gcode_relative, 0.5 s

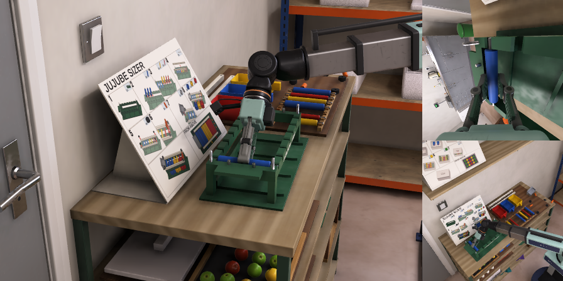R 473 -601 936, 71 2 -70, -70 -3 -71, 21. Base. Camera 1658 -281 1526, -87 -29 -41, -32 95 -1

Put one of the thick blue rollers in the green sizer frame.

G91 G1 X0.0 Y0.0 Z0.0 A0.0 B0.0 C0.0 S35.8
